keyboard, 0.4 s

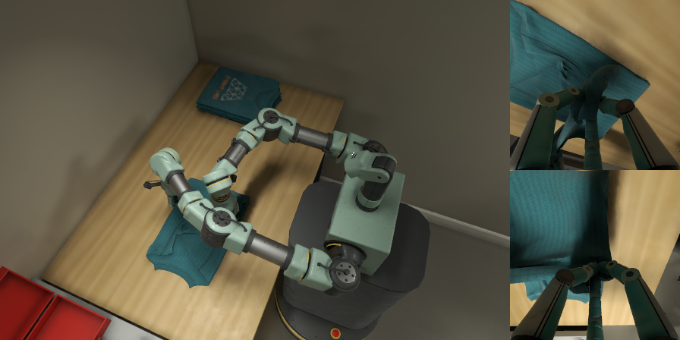R -134 1164 563, 1 100 1, 61 0 -79, 4, tips 0 -3 147, 8 8 147, -13 8 141. L -304 1164 632, 0 100 0, -61 0 79, 1, tips 0 0 145, 15 -7 141, -2 -9 146. Base. Camera 1297, -2 84 54, 100 3 0

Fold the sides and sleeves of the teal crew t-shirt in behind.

R> z24 L> z27 B 0 78 0.0
